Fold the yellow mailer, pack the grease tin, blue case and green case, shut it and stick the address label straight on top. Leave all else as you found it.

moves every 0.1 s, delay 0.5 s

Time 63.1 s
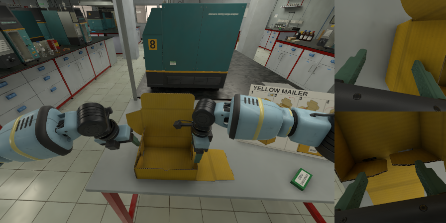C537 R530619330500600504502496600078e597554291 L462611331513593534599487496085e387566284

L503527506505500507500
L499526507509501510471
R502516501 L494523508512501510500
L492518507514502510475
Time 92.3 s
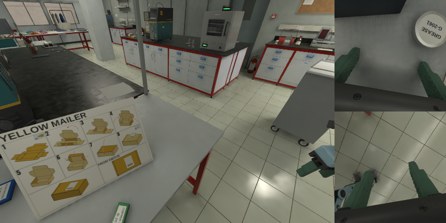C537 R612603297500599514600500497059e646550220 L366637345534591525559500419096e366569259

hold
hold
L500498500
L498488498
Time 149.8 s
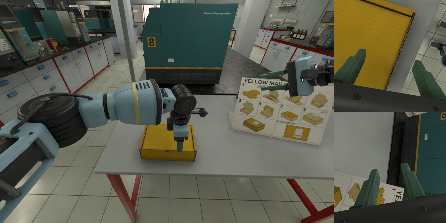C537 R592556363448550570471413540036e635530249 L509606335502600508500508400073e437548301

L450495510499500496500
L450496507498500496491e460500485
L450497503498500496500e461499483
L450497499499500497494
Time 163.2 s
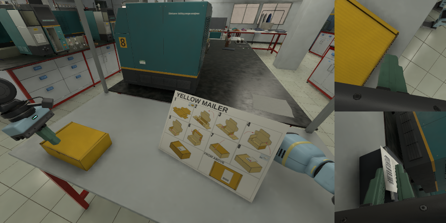C537 R570617386436517575505403525018e613585271 L401597323526597500500500400000e360551251

hold
R499498497
R499495493
R499494491
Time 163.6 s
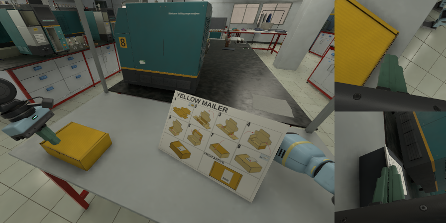C537 R570617386436517575505403525000e613585271 L401597323526597500500500400000e360551251

R499494492
R499497495
hold
hold
hold
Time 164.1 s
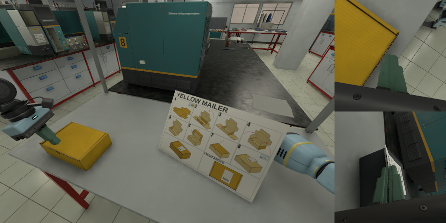C537 R570616384436517575505403525000e616584269 L401597323526597500500500400000e360551251

R501491501
R503482501
R509475502
R513473502
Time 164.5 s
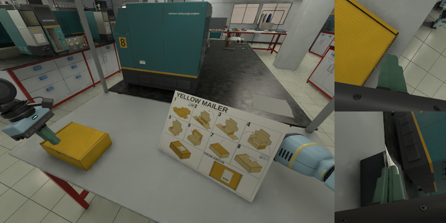C537 R570614382436517575504403525000e617584268 L401597323526597500500500400000e360551251

R517468502
R517465500
R517460499e514471495
R517455497
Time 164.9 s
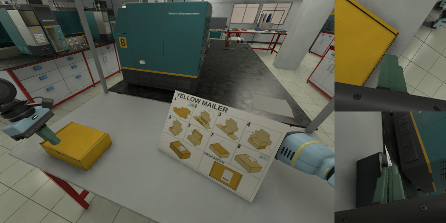C537 R571609383436517575505403525000e619580268 L401597323526597500500500400000e360551251

R514451497
R509450497
R506450498
R505450498
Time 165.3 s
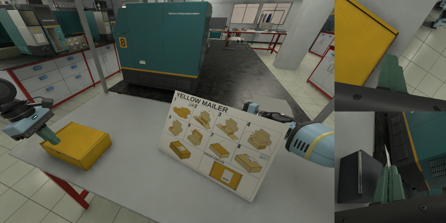C537 R578595383436517575504403525000e625570266 L401597323526597500500500400000e360551251

R504450498
R503450497
R500450496500500501500
R499453496
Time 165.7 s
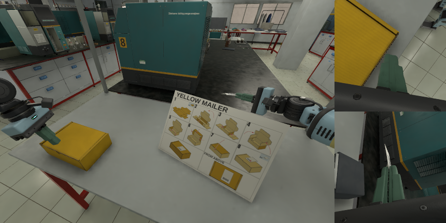C537 R583574382436517575505403525000e629557264 L401597323526597500500500400000e360551251

R499471498500500500500
hold
R500501501
hold
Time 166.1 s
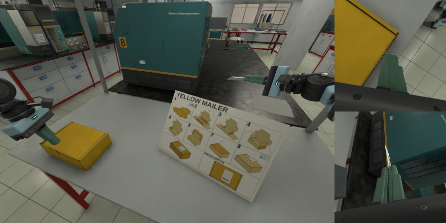C537 R585552380436517575505403525000e630545262 L401597323526597500500500400000e360551251

hold
B500502500
B499504499
B499507498
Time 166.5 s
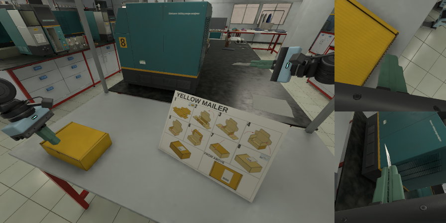C537 R585542379436517575505403525000e630541262 L401597323526597500500500400000e360551251

B498511497
B497514496
B497516495
B497519495
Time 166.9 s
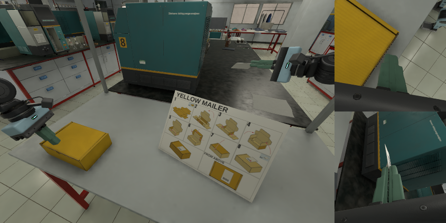C537 R584542380436516575505403525000e629541262 L401596323526597500500500400000e359551251

B497522494
B496524493
B495526493
B495528493
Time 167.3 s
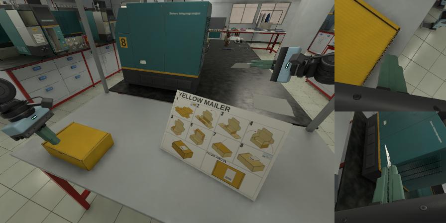C537 R584542380436516575505403525000e629541262 L401597323526597500500500400000e359551251

B495531492
B495533491
B494534490
B494535490
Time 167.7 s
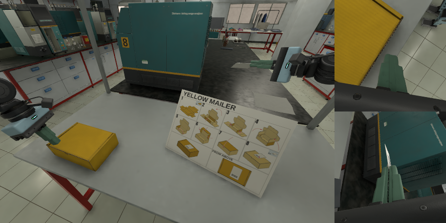C537 R584542380436516575505403525000e628541261 L401597323526597500500500400000e358551251

B494537490
B494538490
B493539489
B493539489
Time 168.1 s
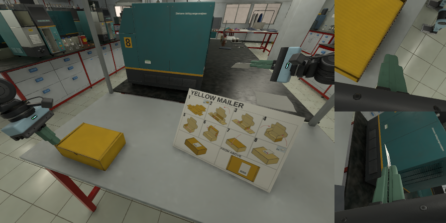C537 R584542380436516575505403525000e628541261 L401597323526597500500500400000e358551251

B494539489
B494539489
B493539489
R500500500 B493539489
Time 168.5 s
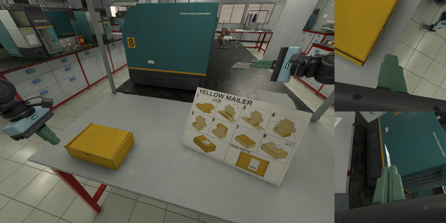C537 R584542380436516575505403525000e628541261 L401597323526597500500500400000e358551252

B494538490
B494537490
B494536490
B494535490
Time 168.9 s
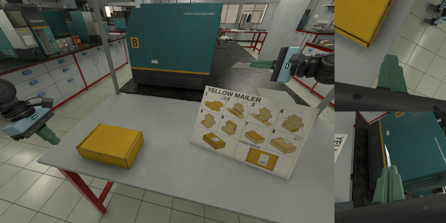C537 R584542380436516575505403525000e628541261 L401597323526597500500500400000e358551251

B494533491
B495531492
B495530492
B495528492
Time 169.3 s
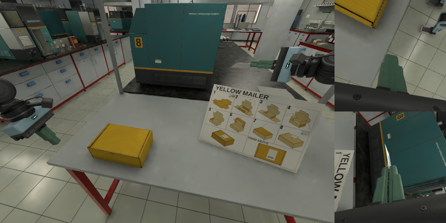C537 R585542379436516575505403525000e628541261 L401597323526597500500500400000e358551252

B496525493
B497522494
B497520494
B497517495
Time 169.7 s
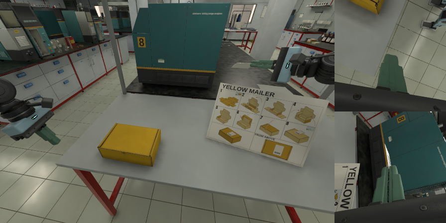C537 R585542379436516575505403525000e629541261 L401597323526597500500500400000e358551252

B497514496
B498511497
B498509498
B499506499
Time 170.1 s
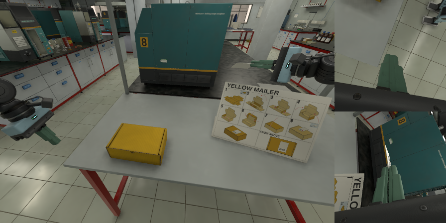C537 R585542379436516575505403525000e629541262 L401597323526597500500500400000e359551252

hold
hold
hold
R479507504501499500500
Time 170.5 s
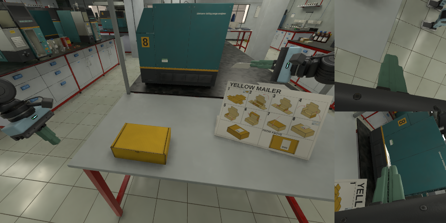C537 R585542379436516575505403525000e630541262 L401597323526597500500500400000e360551252

R456513508503498501500
R446518509503498501500
R449518506502498501500
R450519502502498501500
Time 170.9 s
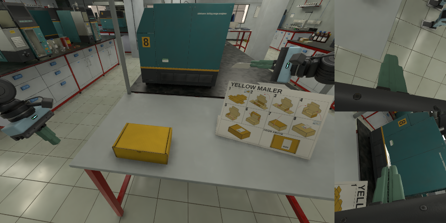C537 R585542379436516575505403525000e630541262 L401597323526597500500500400000e360551251

R450520499502499501500
R450521497501499501500
R451522495501499501500
R451523493500499501500
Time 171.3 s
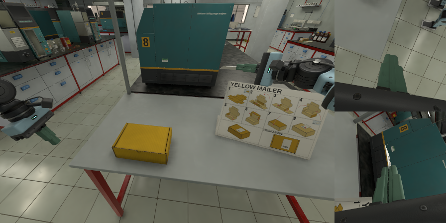C537 R567548382434513574505403522000e625545269 L401597323526597500500500400000e360551251

R452523490
R453522487500500502500
R454524485499500502500
R455525482
